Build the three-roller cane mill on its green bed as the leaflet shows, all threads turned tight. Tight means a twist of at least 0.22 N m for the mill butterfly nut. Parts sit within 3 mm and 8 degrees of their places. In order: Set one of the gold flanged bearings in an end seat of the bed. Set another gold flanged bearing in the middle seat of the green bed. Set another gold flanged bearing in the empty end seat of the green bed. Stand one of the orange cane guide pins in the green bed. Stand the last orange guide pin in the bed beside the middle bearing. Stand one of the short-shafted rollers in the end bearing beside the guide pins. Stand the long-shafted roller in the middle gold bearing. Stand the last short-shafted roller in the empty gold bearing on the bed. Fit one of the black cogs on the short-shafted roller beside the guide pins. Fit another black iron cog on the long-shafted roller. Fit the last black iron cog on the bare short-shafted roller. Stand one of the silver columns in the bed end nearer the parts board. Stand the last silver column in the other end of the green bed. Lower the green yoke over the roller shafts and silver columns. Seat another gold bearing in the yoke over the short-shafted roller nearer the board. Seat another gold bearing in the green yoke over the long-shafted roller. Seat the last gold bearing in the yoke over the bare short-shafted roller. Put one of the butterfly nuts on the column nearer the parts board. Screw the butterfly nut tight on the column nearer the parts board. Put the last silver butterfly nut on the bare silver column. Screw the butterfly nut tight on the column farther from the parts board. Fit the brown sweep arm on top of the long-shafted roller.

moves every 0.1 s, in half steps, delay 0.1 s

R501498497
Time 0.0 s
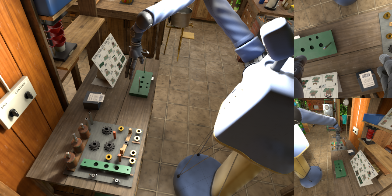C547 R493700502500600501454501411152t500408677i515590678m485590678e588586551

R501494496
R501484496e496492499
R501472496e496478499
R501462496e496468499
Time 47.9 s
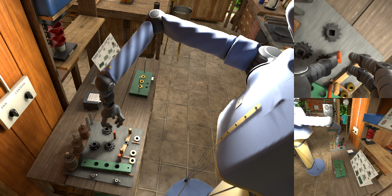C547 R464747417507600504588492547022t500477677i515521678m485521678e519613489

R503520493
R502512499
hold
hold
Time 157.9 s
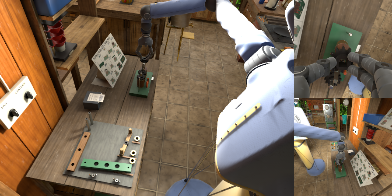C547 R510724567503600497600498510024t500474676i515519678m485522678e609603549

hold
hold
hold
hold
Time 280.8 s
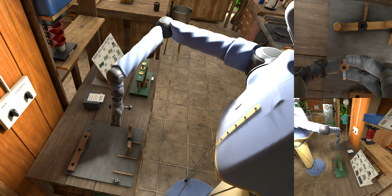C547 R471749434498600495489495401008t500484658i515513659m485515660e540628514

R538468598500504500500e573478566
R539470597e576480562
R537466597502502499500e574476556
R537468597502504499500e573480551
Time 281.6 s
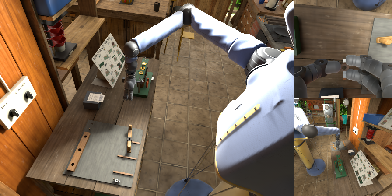C547 R486738475497600495485495401008t500484658i515513659m485515660e570619536

R538468598502504499500
R537468597
R537470597502502499500
R537468597500504500500e568472520
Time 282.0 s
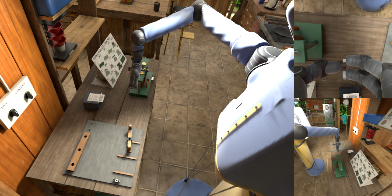C547 R494731497498600495483495402008t500484658i515513659m485515660e588616544

R535470595500504500500e564462518
R531480581e551480513
R524494561502502499500
R517512537502502499500
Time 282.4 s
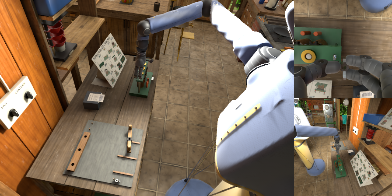C547 R501727516497600495481494402008t500484658i515513659m485515660e602610548

R508518514
R503518500
hold
hold
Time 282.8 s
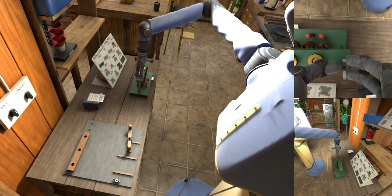C547 R502731520498600495480495402008t500484658i515513659m485515660e605612549

hold
hold
hold
R499496496
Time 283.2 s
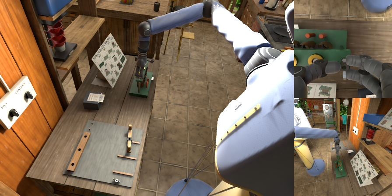C547 R503731520498600495480495402008t500484658i515513659m485515660e605612549

hold
hold
hold
R500498497501502502500
R500502497504504502500
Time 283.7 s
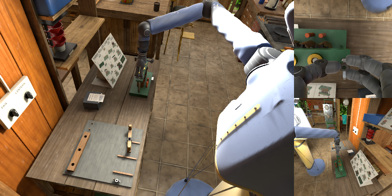C547 R502731520498600495480495402008t500484658i515513659m485515660e605612549

R500506497
R500508497
R500508497
R502508496
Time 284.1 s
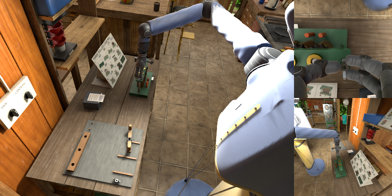C547 R502732520497600497478496402008t500484658i515513659m485515660e604613549

R502508496
R502508499
R502508499
R500508497
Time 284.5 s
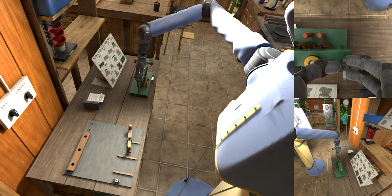C547 R502735520497600497479496402008t500484658i515513659m485515660e604614549

R500504497
hold
hold
Rt500501500i500499500m500498499
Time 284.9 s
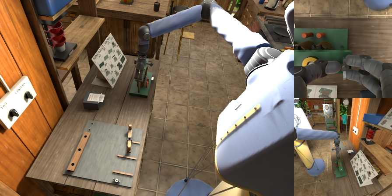C547 R502736520497600497479496402008t500484658i515513659m485515660e603614549

Rt500500499i500499500m500499500
Rt500498500i500502500m500501500
Rt500497500i500503500m500503500
hold
Ri500502500
R502498496i500502500
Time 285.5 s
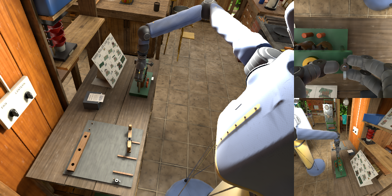C547 R502737520497600497479496402014t500481659i515516660m485518661e603614549

hold
R502490496t500493500i500508500m500507499
R500480497t500484501i500516500m500515499
R500472497t500482506i500523511m500522511
R502470496502500499500t500481514i500520516m500520516e500486500
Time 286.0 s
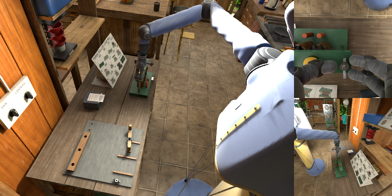C547 R502734520497600497479496402035t500470659i515528661m485528660e604613549

R500476490t500487514i500513513m500513513
R495486479503500498500i500505506m500506506
R492494471505500497500
R492498469504500495500m500500501
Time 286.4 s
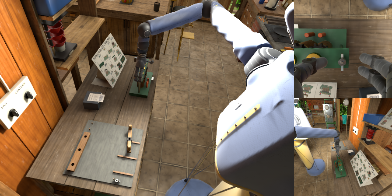C547 R501731518497600498478498402069t500454675i515545676m485545676e603611548

R494498475502500496500
R498498487t500499500
R501498494
R503498498
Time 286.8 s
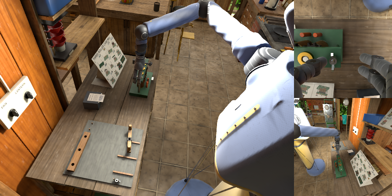C547 R500731514500600500478500402069t500454675i515545676m485546677e598611547

R513498494
R526496484
R530496474
R525496463
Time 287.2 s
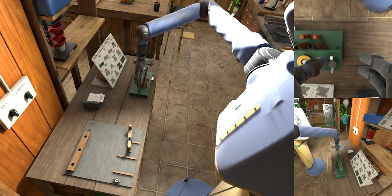C547 R502731513500600500478500402070t500453675i515545676m485545677e599612547

R508498455e484500494
R490498455e469496490
R475498461t500502500
R464498474
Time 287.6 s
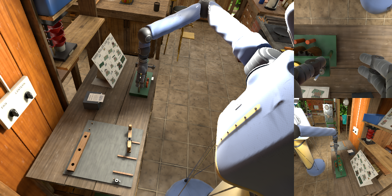C547 R504731505500600500478500402072t500451675i515545676m485545677e597611547

R460498492t500503500
R460496509
R470496524
R484498533
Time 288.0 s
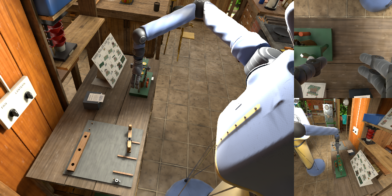C547 R496731503500600500478500402068t500455675i515545676m485545677e590611544

R495498531t500498500
Rt500497500
Rt500496500
Rt500496500
